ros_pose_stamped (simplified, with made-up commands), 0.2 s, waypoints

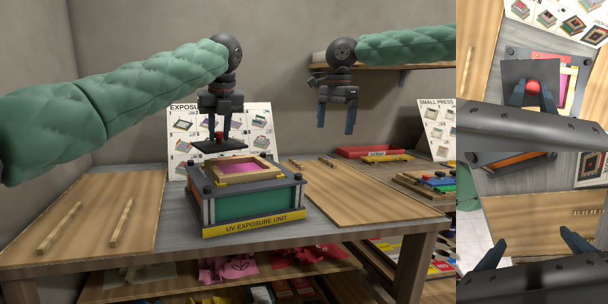R 653 -524 216, 0 0 -100, 97 -26 0, 110. L 771 -186 209, 25 -9 -97, -35 -94 0, 27. Base. Camera 213 160 353, 80 -54 -28, -56 -83 0
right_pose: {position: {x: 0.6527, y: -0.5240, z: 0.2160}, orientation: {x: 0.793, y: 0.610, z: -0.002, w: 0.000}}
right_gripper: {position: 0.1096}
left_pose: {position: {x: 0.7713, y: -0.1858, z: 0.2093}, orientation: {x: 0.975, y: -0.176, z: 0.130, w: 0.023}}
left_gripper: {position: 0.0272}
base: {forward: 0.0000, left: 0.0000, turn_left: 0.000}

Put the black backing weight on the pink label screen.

right_pose: {position: {x: 0.6526, y: -0.5237, z: 0.2161}, orientation: {x: 0.793, y: 0.609, z: -0.002, w: 0.000}}
left_pose: {position: {x: 0.7395, y: -0.2208, z: 0.2087}, orientation: {x: 0.961, y: -0.244, z: 0.128, w: 0.032}}
left_gripper: {position: 0.0004}
